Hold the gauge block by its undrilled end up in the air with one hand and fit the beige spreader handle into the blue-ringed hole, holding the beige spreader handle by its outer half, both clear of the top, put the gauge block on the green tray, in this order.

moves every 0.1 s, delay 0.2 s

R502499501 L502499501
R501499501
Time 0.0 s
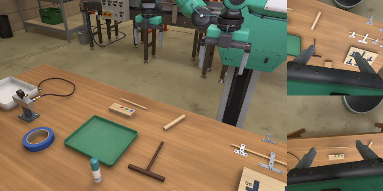C534 R504590494500600500590500457110e516513584 L560577401501600500590499457110e651534386

R498500500499499500500
R493503500498497499500e492511503 L501499500
R488506500497495499500e488520506
R482509500496493499500e486525508
R479512499495491499500e483532507
R476517497495489499500e479538506
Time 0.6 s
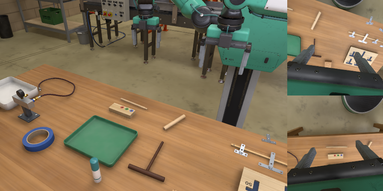C534 R501591494501600497592498461110e514517586 L560577401501600500590499457110e651534386

R474523495495486498500e475544502
R473528492495483499500e474547498
R474533488496481500500e472550492
R476536483497479501500e471550485
R479538477498477501500e470548477
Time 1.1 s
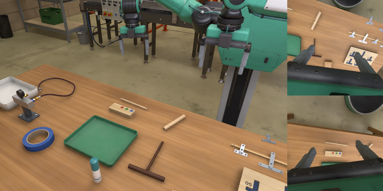C534 R487603491507599489598491484110e503538588 L559577401501600500590499457110e651534386

R481540473499475502500e470545469
R484538469500473504500e472539465
R486535467502472506500e473532459
R488531466503472506500
R489526465504473507500e480520455 Le497501501
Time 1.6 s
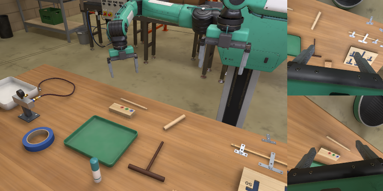C534 R475624478511599490595493529110e488563575 L559577401501600500590499457110e651534386

R490521467504474508500e482514455
R489514467505474509500e484507455
R491510472506478509500e488503460
R492505477505483508500e491498467
R493503482504486506500e494497473
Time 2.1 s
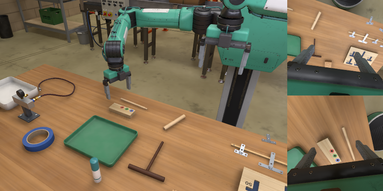C534 R469638460501600500570499572110e478572551 L559577401501600500590499457110e651534386

R494500487503489505500e496498480
R497499492502493504500
hold
R501499500
hold
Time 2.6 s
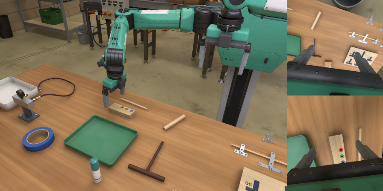C534 R465640451490599507550499586110e476571539 L559577401501600500590499457110e651534386

hold
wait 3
R503497501
hold
hold
hold
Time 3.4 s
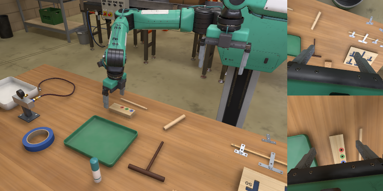C534 R465640451489599507550500586110e476571539 L559577401501600500590499457110e651535386

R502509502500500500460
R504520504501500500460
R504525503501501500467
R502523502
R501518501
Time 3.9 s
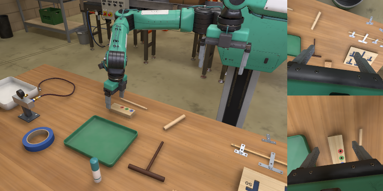C534 R466644451490599507550499586080e476572539 L559577401501600500590499457110e651535386

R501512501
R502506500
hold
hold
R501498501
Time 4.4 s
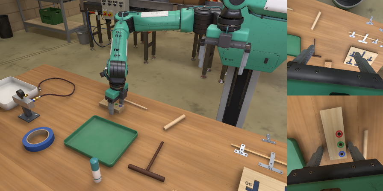C534 R466654452490599508551499586069e476574537 L559577401501600500590499457110e651535386

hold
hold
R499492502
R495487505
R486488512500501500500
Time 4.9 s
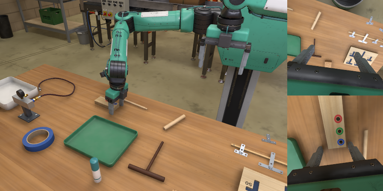C534 R466653452490599508551499586069e476574537 L559577401501600500590499457110e651534386

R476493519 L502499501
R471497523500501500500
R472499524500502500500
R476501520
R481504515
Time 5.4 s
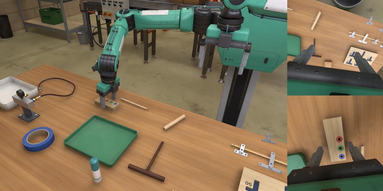C534 R454650460490599508552499585069e477573544 L559577401501600500590499457110e651535386

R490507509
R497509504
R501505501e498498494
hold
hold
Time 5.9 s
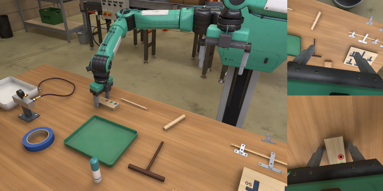C534 R447653466490599508553498585069e478573548 L560577401501600500590499457110e651535386

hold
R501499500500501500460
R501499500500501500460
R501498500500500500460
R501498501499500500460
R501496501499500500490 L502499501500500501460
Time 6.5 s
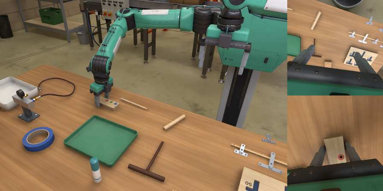C534 R447654466490599508554498584045e477573547 L559577401501600500590499457110e651534386

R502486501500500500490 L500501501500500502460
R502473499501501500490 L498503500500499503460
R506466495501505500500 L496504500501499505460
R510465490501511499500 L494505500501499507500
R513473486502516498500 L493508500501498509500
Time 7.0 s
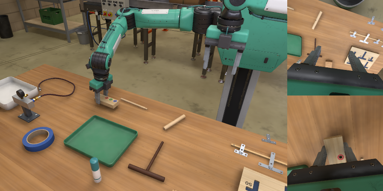C534 R447648466490599508554498584044e478572548 L559578401499600500591501458069e651535385

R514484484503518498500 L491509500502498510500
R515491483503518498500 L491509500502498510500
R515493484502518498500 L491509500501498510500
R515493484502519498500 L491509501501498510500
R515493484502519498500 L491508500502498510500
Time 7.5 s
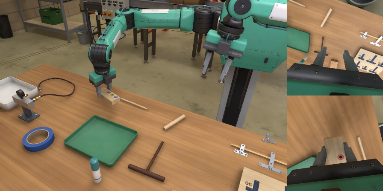C534 R454636458496599514576494565044e476571541 L554583401483598502591517461047e655540382

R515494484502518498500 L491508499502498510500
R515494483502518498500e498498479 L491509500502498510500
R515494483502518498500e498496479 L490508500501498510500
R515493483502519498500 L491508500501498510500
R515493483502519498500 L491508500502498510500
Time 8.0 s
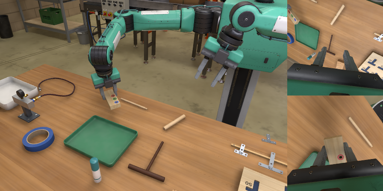C534 R461634449506598518593488535044e475571530 L548588400465594504587534465047e658547379

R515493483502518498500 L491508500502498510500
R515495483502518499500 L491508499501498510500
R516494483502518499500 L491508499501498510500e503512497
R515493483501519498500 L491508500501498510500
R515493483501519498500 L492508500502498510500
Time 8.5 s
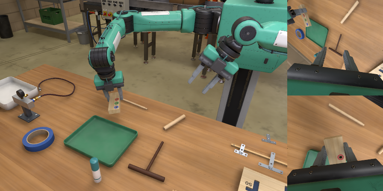C534 R469631439515597518599485500044e475570521 L542593400448585504581550470047e661555377

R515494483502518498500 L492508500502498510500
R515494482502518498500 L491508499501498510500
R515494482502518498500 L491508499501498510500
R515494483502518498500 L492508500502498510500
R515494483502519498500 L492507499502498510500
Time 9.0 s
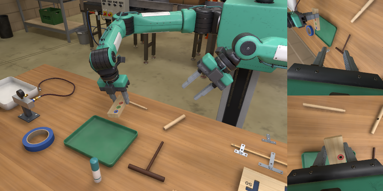C534 R476629431524596516593482468044e476570514 L537597399435576504572564474047e664562375

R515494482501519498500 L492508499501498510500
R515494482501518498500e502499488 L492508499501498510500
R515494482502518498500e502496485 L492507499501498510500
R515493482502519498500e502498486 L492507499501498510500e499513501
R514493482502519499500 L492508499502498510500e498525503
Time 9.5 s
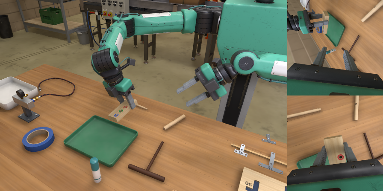C534 R484626420533594509573481435044e477571508 L531603398421561503559578478047e665573375

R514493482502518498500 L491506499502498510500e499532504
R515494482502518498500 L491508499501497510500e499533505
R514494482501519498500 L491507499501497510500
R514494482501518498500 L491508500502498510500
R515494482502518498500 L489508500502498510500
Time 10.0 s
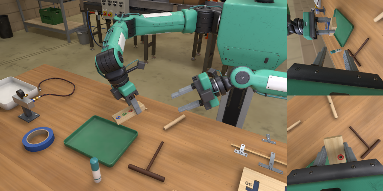C534 R492623410537593501545483413044e478570502 L525608397411545500544588482047e665586376

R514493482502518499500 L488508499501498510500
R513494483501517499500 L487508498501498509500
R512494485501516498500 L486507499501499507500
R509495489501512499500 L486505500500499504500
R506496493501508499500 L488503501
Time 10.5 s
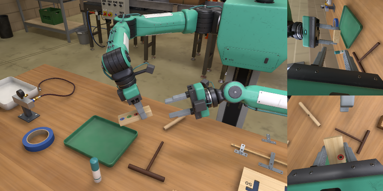C534 R499621400539592491513485402044e479569498 L518613396404529498529595486047e663604382

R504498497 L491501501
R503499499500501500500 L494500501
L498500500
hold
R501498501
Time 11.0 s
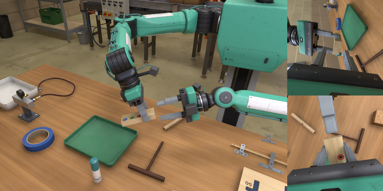C534 R501620396539591487499487401044e479569496 L511615396403526497526596486047e657607385

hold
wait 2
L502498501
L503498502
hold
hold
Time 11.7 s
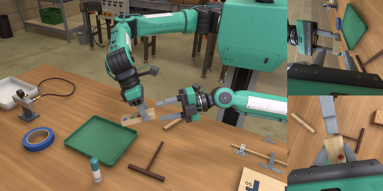C534 R501620396539591487499487401044e479569496 L511615396403526497526596486047e657607385

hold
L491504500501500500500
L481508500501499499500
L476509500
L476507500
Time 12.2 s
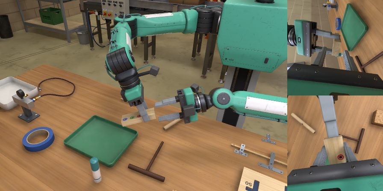C534 R501620396539591487499487401044e479569496 L509616396403526497526596487047e656607385

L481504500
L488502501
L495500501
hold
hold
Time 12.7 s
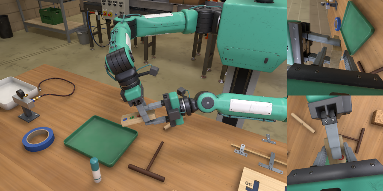C534 R501620396539591487499487401044e479569496 L498620395404527497527595487047e645605390

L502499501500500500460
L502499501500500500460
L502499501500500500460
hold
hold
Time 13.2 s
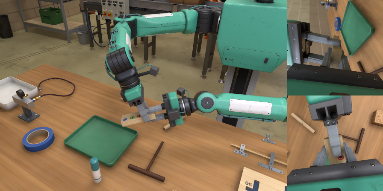C534 R501620396539591487499487401044e479569496 L498620395404527497527595487020e644605390

hold
R501498500500500500521
hold
R502499501
R502499501
R499493502e501495498 Le499498500
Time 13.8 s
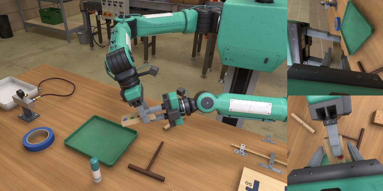C534 R501620396539591487499487401065e479569496 L498620395404527497527595487020e644605390

R494481503
R488476513500502499500
R484480529500506497500
R483491542500509495500
R485503549500510493500
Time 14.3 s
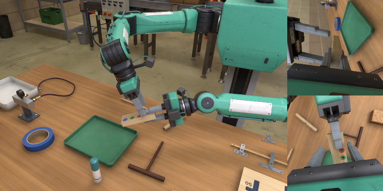C534 R497613400540591486497487401065e479566499 L498620395404527497527595487020e644605390

R488513549501510492467 L501498501
R489517548501511492500
R489519548501511493500e502506552
R489520548500510493500e504502549
R489521548500510492500
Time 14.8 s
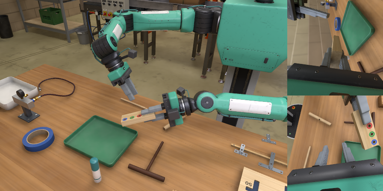C534 R488618425548585478476489404032e475570526 L498619395404527497527595487020e644605390

R489523547500510492500
R489524546501510493500
R490525545501510493500 L502499500
R490524543501510493500
R490523541500510494500
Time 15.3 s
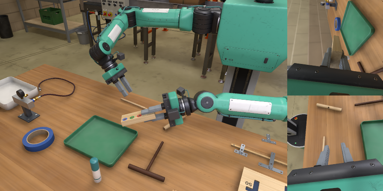C534 R481630451554578469456495410032e479571553 L498619395404527497527595487020e644605390

R492518533500508495500
R495513524501505496500
R498507514501503498500
R500502506
hold
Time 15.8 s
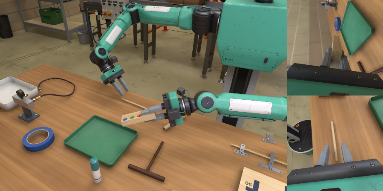C534 R476641468556573462444500417032e484570568 L498619395404527497527595487020e644605389

hold
R508503496
R514508492
R517512491
R515514492
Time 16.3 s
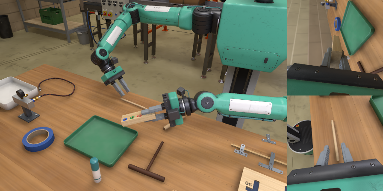C534 R478643468556573462443501418032e485570568 L498619395404527497527595487020e644605389

R510515496
R504515499
R501511500
R501508500
hold
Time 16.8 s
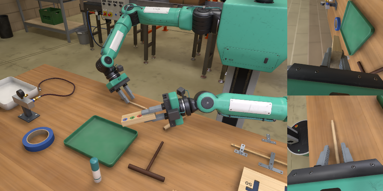C534 R483651465556573462443501418032e483571565 L498620395404527497527595487020e644605390

hold
R501500501500500500468
hold
R502500501
hold
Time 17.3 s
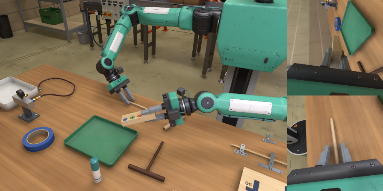C534 R482652465556573461443500418018e483571564 L498620395404527497527595487020e644605390

R502498501
R502487500
R501475499500499501500
R500465495497496504500
R499462490495493508500
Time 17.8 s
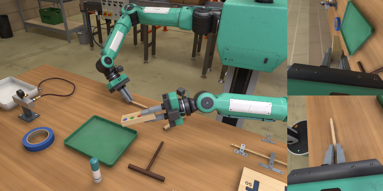C534 R483649465556573462443501418009e483571565 L498620395404527497527595487020e644605390

R498467485493491511500
R497475483492490512500
R497480482492490513500
R498482482492489513500
R498483482492489513500
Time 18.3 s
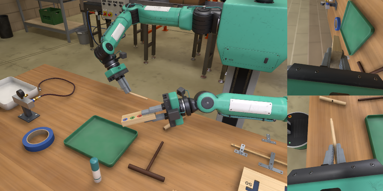C534 R481633458549578461458482411009e484570566 L498620395404527497527595487020e644605390

R497484482492490513500
R497485482492490513500
R498485482492490513500
R498485482492490513500
R498485482492489513500
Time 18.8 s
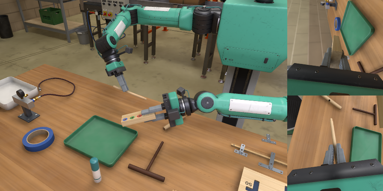C534 R479625448537582457483461410009e482570562 L498620395404527497527595487020e644605390

R497485482492489513500
R497485482492490513500
R498485482492490513500
R498484482492490513500e496496489 Le498499501
R498485482492490513500
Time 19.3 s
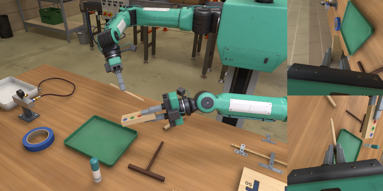C534 R477618438527583451512447416009e480570556 L498620395404527497527595487020e644605390

R498484482492489513500
R499485482492489513500
R499484482492490513500
R499484482492490513500
R499484482492490513500
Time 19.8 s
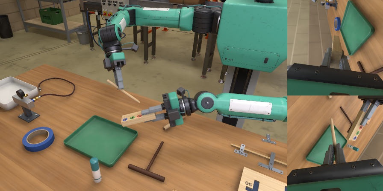C534 R476610427518580443541441430009e478569551 L498620395404527497527595487020e644605390

R499484482492490513500
R499484481491490513500
R499484482492490513500
R499484482492489513500
R500484482492489513500
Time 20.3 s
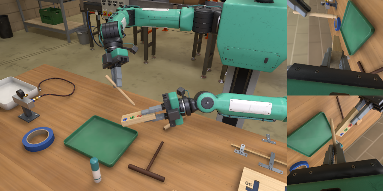C534 R474603418511575434565444448009e477569546 L498620395404527497527595487020e644605390

R500485482492490513500
R500485481491490513500
R500486481491490512500
R501487482492490512500
R502489483493490512500
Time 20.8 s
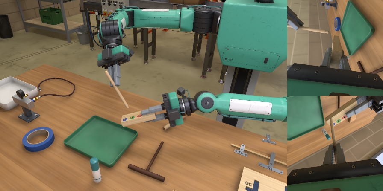C534 R473594406508565424587458474009e476569541 L498620395404527497527595487020e644605390

R503495486494492510500
R504502489495495507500
R505508493497497504500
R505510497
R504506499
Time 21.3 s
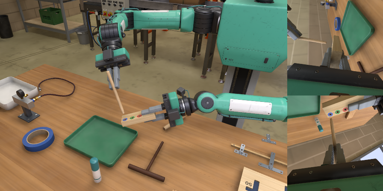C534 R474593398509557419595472491009e475570536 L498620395404527497527595487020e644605390

hold
R502499501
hold
hold
R501502499e499497496
R501505498501500499500
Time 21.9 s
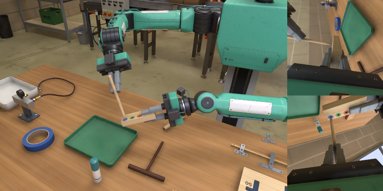C534 R475595398509557419596472491009e475571535 L498620395404527497527595487020e644605390

R502503498
R502503500
R502502501 L501498501
R502501501 L501498501500500501500
R502500500
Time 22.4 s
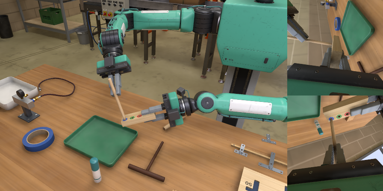C534 R475598397510558419595471491009e475571534 L498620395404527497527595487020e644605390

hold
hold
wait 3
L501496501
hold
hold
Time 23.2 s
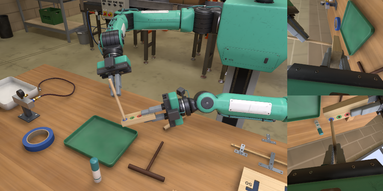C534 R475598397510558419595471491009e475571534 L498620395404527497527595487020e644605390

hold
R503501500 L502497501500501502500
R503502500
R503503500 L501496502500500503500
R503504500501500500500 L500495502
R503505499 L500495502500501504500
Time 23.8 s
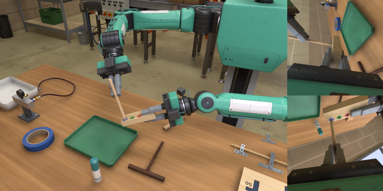C534 R475598397510558419595471491009e475571534 L498619395404527497527595487020e644605389

R504506499501499500500
R504507499 L501493502499501505500
R504507499 L500492502
R504508499
R505508499
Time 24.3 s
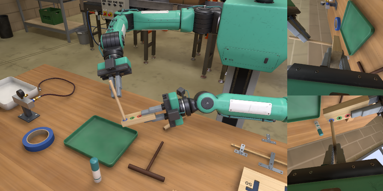C534 R475599397510557419595471492009e475571534 L498620395404527496527595487020e644606390

hold
L500492502
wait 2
R503503500 L500493502500501504500
R502500500 L501494502500501503500
R502499501501500500500 L501496501500501502500
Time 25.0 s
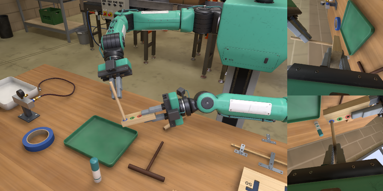C534 R476600396510557419595471492009e475571534 L498620395404527496527595487020e644606390

R502499501 L501498501500500500500
R502498501500500500500 L502500500
L502501500500500499500
R502498500
hold
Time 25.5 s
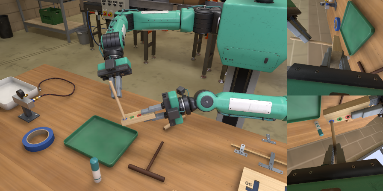C534 R475600397510558419595471491009e475571534 L498619396404528497528595487020e644604389

hold
hold
R502498501 L502499500500499500500
L502499500500500501526
R502499501 L501499501500500501500
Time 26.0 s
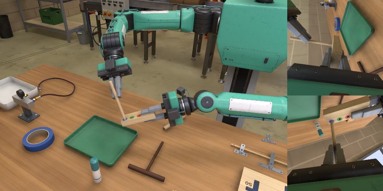C534 R476600397510558419595471491009e475571534 L498619395404528497528595487019e644604389

L501498501
hold
L504498501
L514496501e509498494
R500499500 L525492501
